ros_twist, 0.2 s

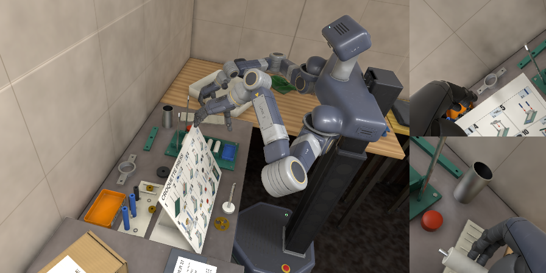R 543 -232 914, -9 -1 -100, 98 17 -9, 19, tips 15 29 124, 24 63 125, 7 63 125, -10 43 56, -22 42 51. L 437 228 1142, 0 0 -100, -100 0 0, 96, tips 15 12 123, 21 -106 124, 4 -106 125, -13 -107 122, -28 -104 102. Base. Camera 343 1035 1744, 12 -77 -63, -97 -23 10

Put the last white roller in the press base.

right_twist: {linear: {x: 0.176, y: 0.123, z: 0.068}, angular: {x: 0.00, y: 0.02, z: -0.11}}
right_gripper: {position: 0.004}
right_thumb: {thumb_x: 0.000, thumb_y: 0.000, thumb_z: 0.000}
right_index: {index_x: 0.000, index_y: 0.000, index_z: 0.000}
right_middle: {middle_x: 0.000, middle_y: 0.000, middle_z: 0.000}
right_ring: {ring_x: 0.000, ring_y: 0.000, ring_z: 0.000}
right_little: {little_x: 0.000, little_y: 0.000, little_z: 0.000}
left_twist: {linear: {x: 0.000, y: 0.000, z: 0.000}, angular: {x: 0.00, y: 0.00, z: 0.00}}
left_gripper: {position: 0.096}
left_thumb: {thumb_x: 0.000, thumb_y: 0.000, thumb_z: 0.000}
left_index: {index_x: 0.000, index_y: 0.000, index_z: 0.000}
left_middle: {middle_x: 0.000, middle_y: 0.000, middle_z: 0.000}
left_ring: {ring_x: 0.000, ring_y: 0.000, ring_z: 0.000}
left_little: {little_x: 0.000, little_y: 0.000, little_z: 0.000}
cmd_vel: {linear: {x: 0.000, y: 0.000}, angular: {z: 0.00}}
